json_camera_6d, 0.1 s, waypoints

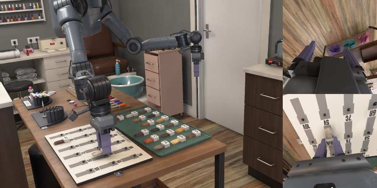R -121 179 1036, 7 95 30, -49 -23 84, 25. L 325 -128 1857, 7 95 30, -14 31 -94, 94. Base. Camera 511, -7 -95 -30
{"right": {"position": [-0.121, 0.179, 1.036], "rotation": [-0.871, 0.203, -0.448, -0.487, -0.229, 0.843], "gripper": 0.025}, "left": {"position": [0.325, -0.128, 1.857], "rotation": [0.988, -0.023, -0.152, -0.138, 0.306, -0.942], "gripper": 0.094}, "base": [0.000, 0.000, 0.000]}

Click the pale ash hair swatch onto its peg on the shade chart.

{"right": {"position": [-0.120, 0.193, 1.041], "rotation": [-0.867, 0.203, -0.456, -0.495, -0.228, 0.839], "gripper": 0.001}, "left": {"position": [0.325, -0.129, 1.857], "rotation": [0.988, -0.023, -0.152, -0.138, 0.306, -0.942], "gripper": 0.094}, "base": [0.000, 0.000, 0.000]}
